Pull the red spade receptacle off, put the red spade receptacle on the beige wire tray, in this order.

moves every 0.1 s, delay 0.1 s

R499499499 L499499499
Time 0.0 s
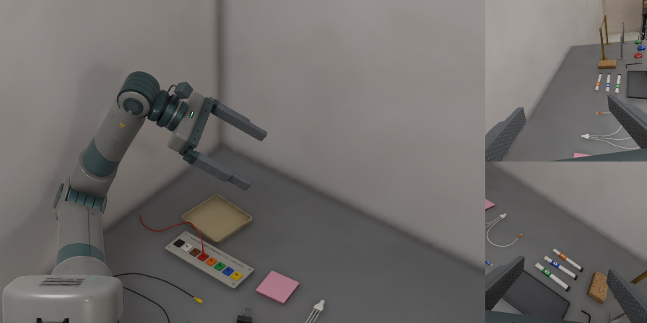C538 R581789459535553578594476475128e554815348 L510749569586550487477515404128e413790585

R499497499 L499497499
R499491499e500492501 L499491498e500492500
R499483498e500484500 L499482498e500483500
R499474498e500476501 L499473498e500474500
R499467498e502470501 L499467498e500468501
R499466499e502469502 L499466499e500467501
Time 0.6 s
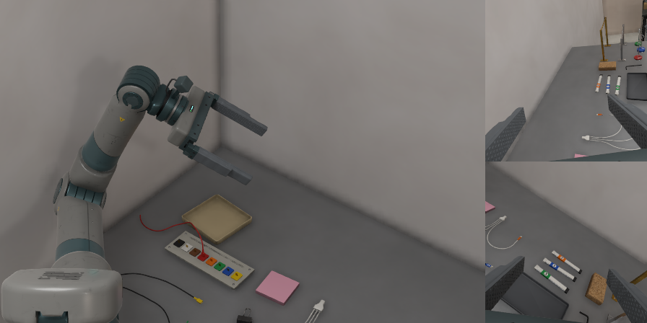C538 R581785459535553578594476475128e554811348 L510745569586550487477515404128e413786585

R500467499e502469502 L499467499e500469501
R499471499e500473501 L499471499e500472500
R499472499e500473500 L499472498e500473500
R499473498e499474500 L499473498e500474500
R499472498e500474500 L499472498e500473500
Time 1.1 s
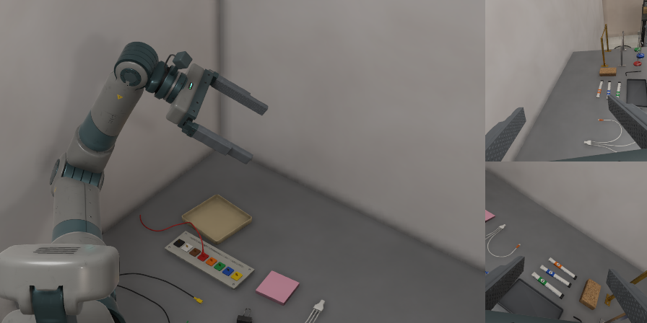C538 R581772459535553578594476475128e555798349 L510732569586550487477515404128e413773585

R499473498e499475500 L499473499e500474500
R499478499e498477499 L499477499e500478499
R499486499e497485499 L499485499
hold
L499497498
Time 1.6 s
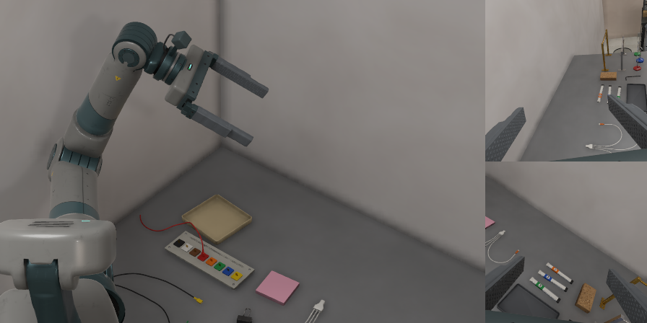C538 R581762459535553578594476475128e554788348 L510722570586550487477515404128e413763585

R500498499
hold
hold
hold
L497507499498498498486
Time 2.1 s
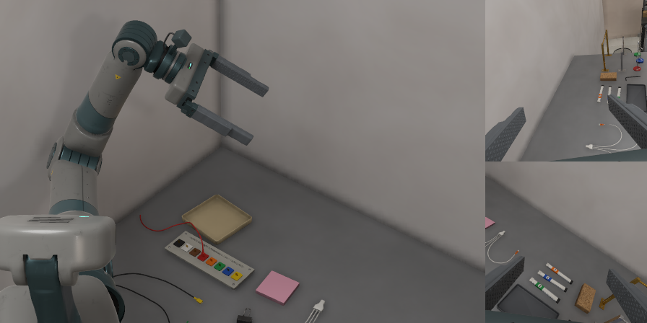C538 R581762459535553578594476475128e554788348 L510722569586550487477515404128e413763585

L496517500495495496471
L494533503492490494500
L493545506489486494486
L493555509488483496500
L494560511488481500486
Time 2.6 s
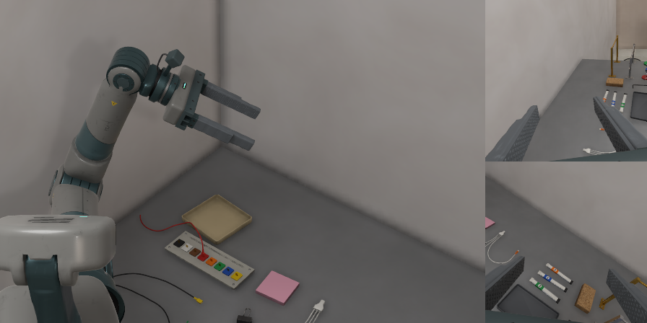C538 R581762459535553578594476475128e554787348 L508733571590544493489507401085e413778580

R499499498 L494561513488480503500
L494561514489479506486e484538472
L494560515490479508500
L494560515491479510486
L493559515492480512500
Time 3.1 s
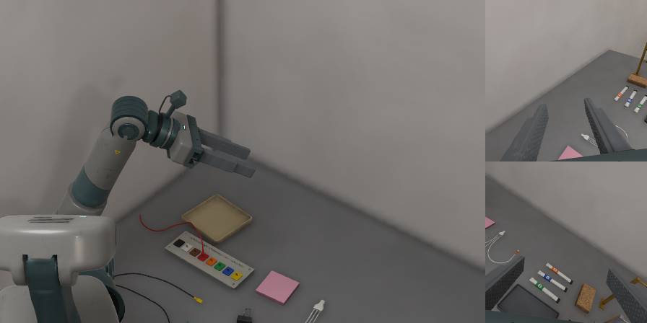C538 R581762459535553578594476475128e554787348 L507759577586549512518491402044e408799567

L492558515492480512485
L491557515493481513500
L489558515493481513489
L487558514494481514500
L484560513494480514500
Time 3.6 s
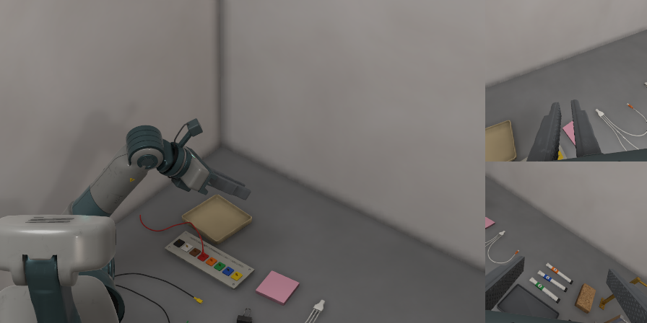C538 R581762459535553578594476475128e554787348 L503784584571565527547486413017e403806561

L481561512496480514500
L477563511497480514500
L472563509499482512500
L466563506501483510500
L460559501504486506500
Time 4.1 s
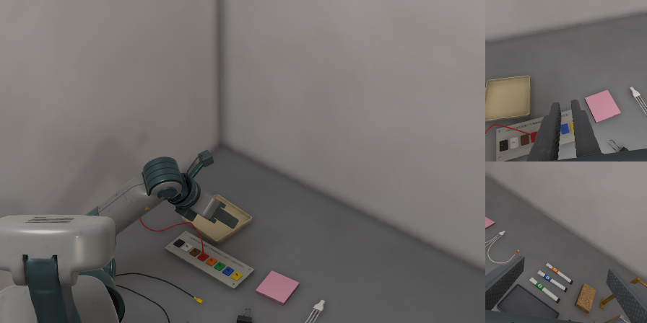C538 R581762459535553578594476475128e554787348 L495811590547578540571493430017e399810554

L456553497507489502500
L456543493510493497500e449522428
L459533491511497494500
L466521491511499493500
L474513492509500494500
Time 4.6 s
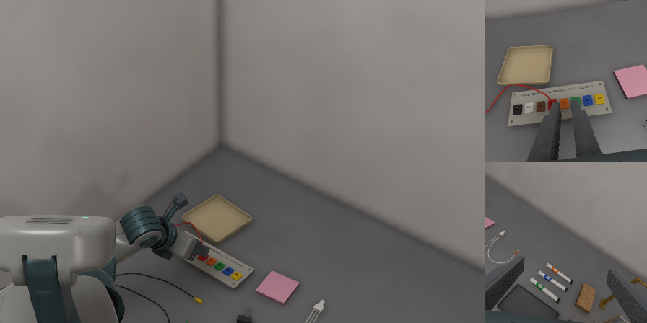C538 R581762459535553578594476475128e554788348 L478831588542573554579499439017e381820530

L484506495
L492502497503500498500
hold
hold
hold
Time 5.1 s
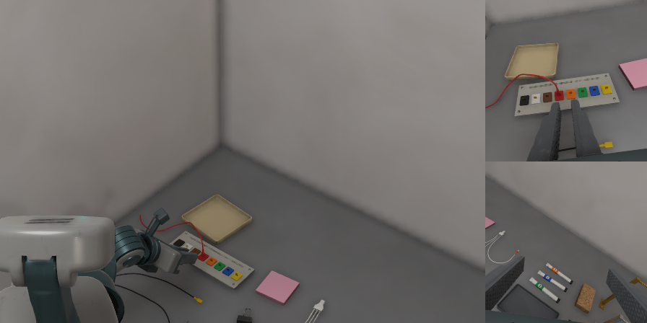C538 R581762459535553578594476475128e554788348 L473833587545567559579500439017e372821514

hold
hold
hold
L499498498
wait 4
L499500508
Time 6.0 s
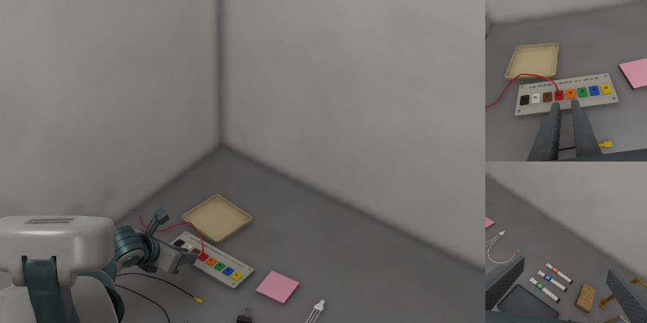C538 R581762459535553578594476475128e554788348 L473833587545567559579500439017e372821514

L500503517500501500500
L503508524
L507512525
L510516523
L512517521
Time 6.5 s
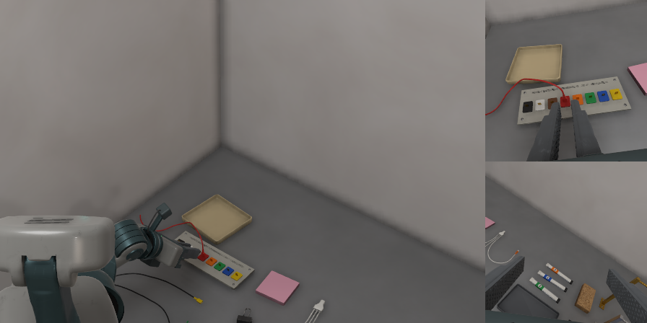C538 R581762459535553578594476475128e554788348 L474836594546567558578500438017e373821517

L511518517
L511516515e511503509
L509513512e509502508
L508510509
L505507507
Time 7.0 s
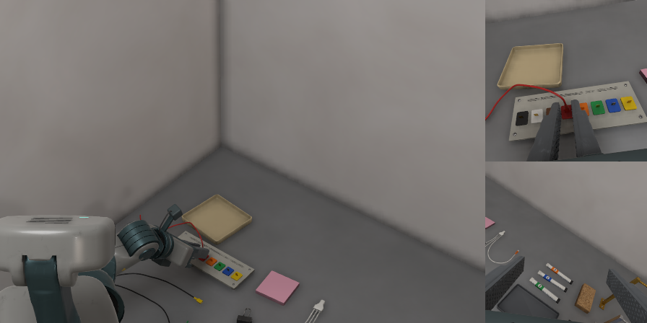C538 R581762459535553578594476475128e554787348 L479844602546567558579500438017e378822521

L503505504
hold
L500500500
hold
L500499499500500500483
hold
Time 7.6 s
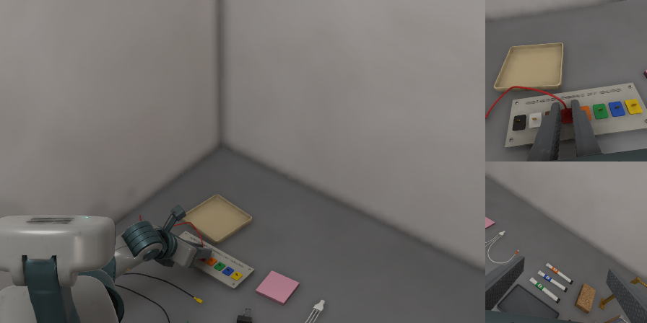C538 R581762459535553578594476475128e554787348 L480846603546567558579500438017e379823522

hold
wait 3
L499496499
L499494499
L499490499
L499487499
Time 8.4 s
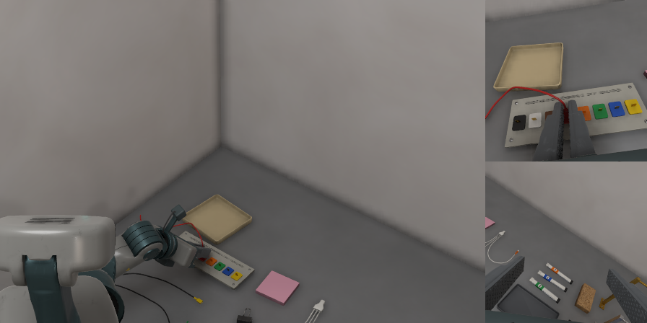C538 R581762459535553578594476475128e554788348 L480846603546568558579500438009e380823522

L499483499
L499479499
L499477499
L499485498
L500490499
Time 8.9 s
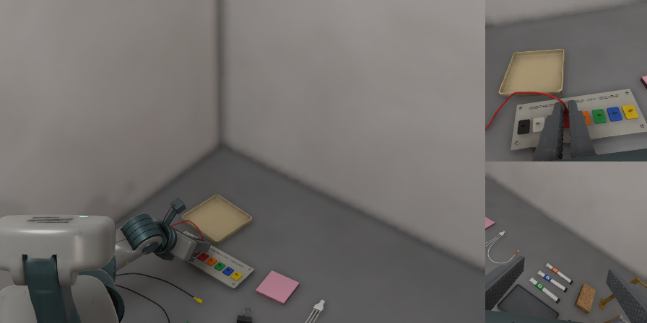C538 R581761458535553578594476475128e554787348 L480840603546567558579500438009e379822524

L500491500
hold
hold
hold
hold
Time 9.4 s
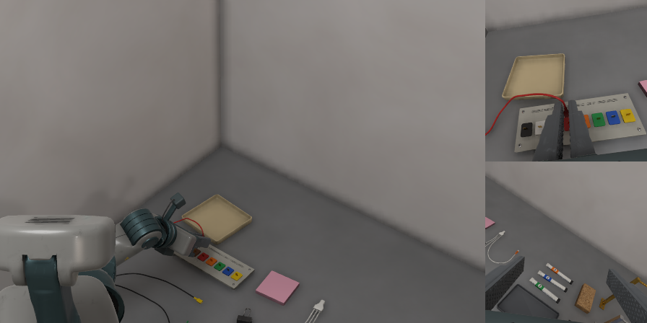C538 R581762459535553578594476475128e554787348 L480837603546567558579500438009e380821526

hold
hold
L501496508499498500500
L503494519498495501500
L506493535497490501500
L509495545496486502500
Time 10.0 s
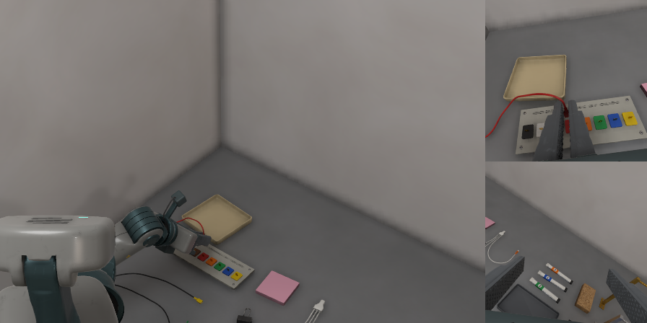C538 R581762459535553578594476475128e554787348 L481836606545568558580500440009e381821528

L510498553495484503500e545496543
L510501555495483503500e547493544
L509505554495483503500
L509509550495483502500
L507515542496486502500e531485532
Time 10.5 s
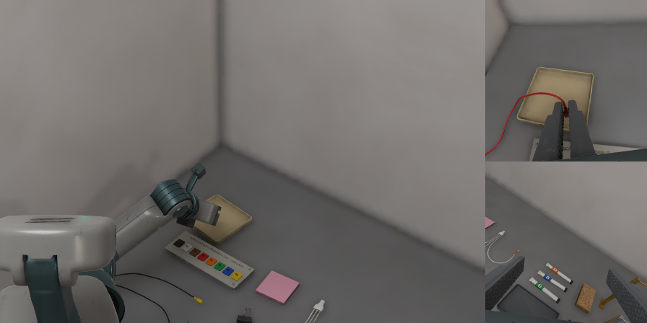C538 R581762459535553578594476475128e554788348 L485837627529574561591499458009e399820544

L506520532497489502500e515478530
L503522521498493501500e501477524
L501522512499495500500e500486514
L500518505
L500513501
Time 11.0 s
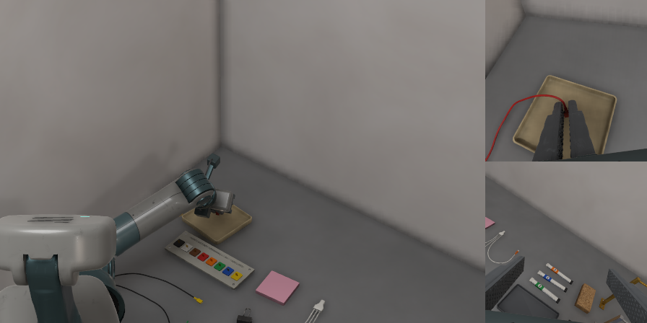C538 R581762459535553578594476475128e554787348 L488845641517577561596500473009e406813555

hold
L499503499
L499500499
hold
hold
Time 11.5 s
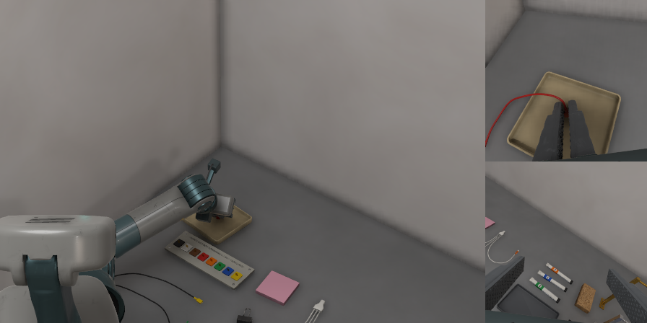C538 R581762458535553578594476475128e554787348 L488848641517577561596499474009e406813555

L499500499500500500540
L499500499500500500540
L499500499500500500540
L500498499500500500513
hold
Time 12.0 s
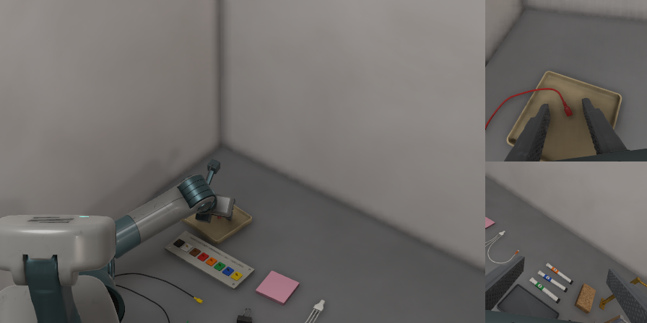C538 R581762459535553578594476475128e554788348 L488849641517577561597499474055e406813555

hold
L498498493497500501500
L495497484493500502500e497493506
L492492473490500503500e488483512
L489485464490500503500e484481512
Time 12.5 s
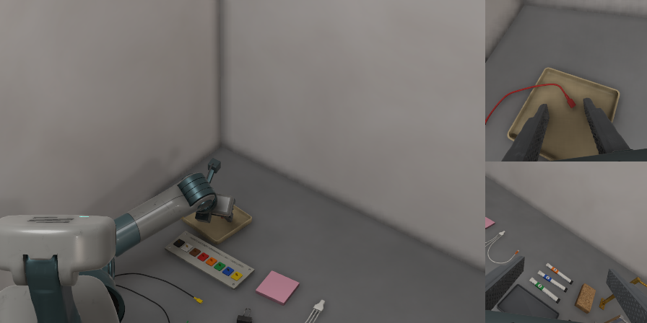C538 R581762459535553578594476475128e554787348 L487848639516580558597499474054e406812556

L489477461492500502500e485484509
L490468465e489488506
L492464473497500501500e494490506
L495465481e496486509
L496473489e496484511
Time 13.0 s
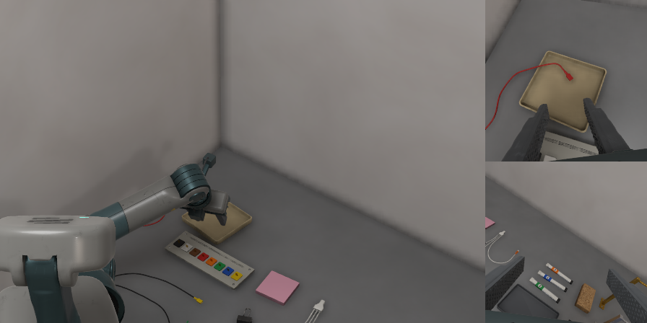C538 R581762459535553578594476475128e554788348 L484838625514585551597500474054e400806559

L498483494
hold
hold
hold
hold
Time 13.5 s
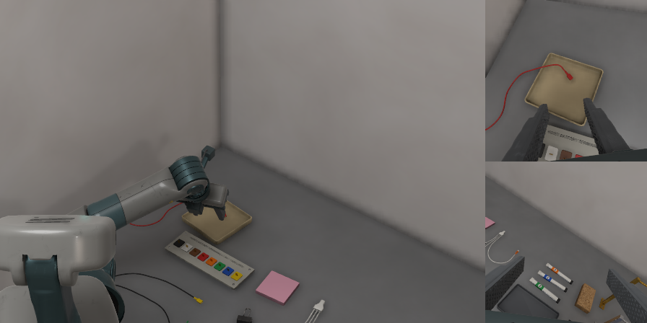C538 R581762459535553578594476475128e554788348 L483833623514585550597500474054e398802561

hold
hold
hold
hold
hold
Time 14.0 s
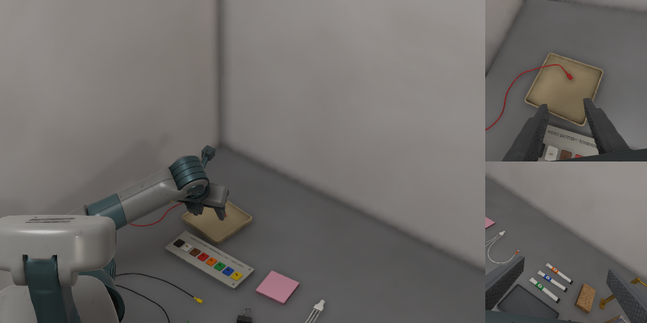C538 R581762459535553578594476475128e554788348 L483833623514585550597500474054e398802561

hold
hold
hold
hold
hold
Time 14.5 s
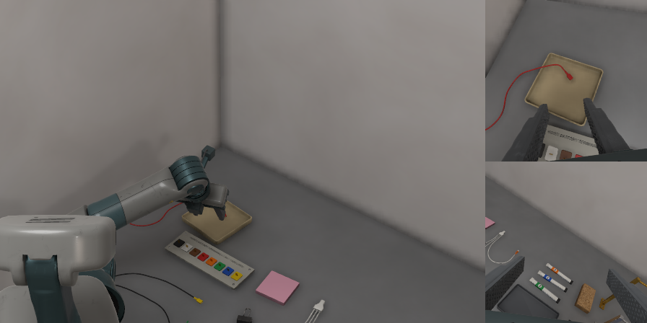C538 R581762459535553578594476475128e554788348 L483833623514585550597500474054e398802561

done
